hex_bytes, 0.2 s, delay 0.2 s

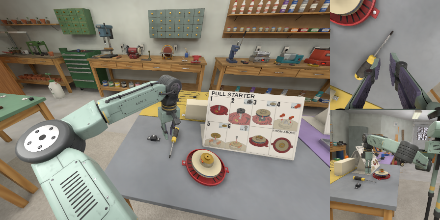R 17 411 414, 1 100 0, -92 0 -39, 21. Base. Camera 511, 0 55 83, 100 0 0

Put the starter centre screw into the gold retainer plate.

6928A789880E7FC70FD41800800800
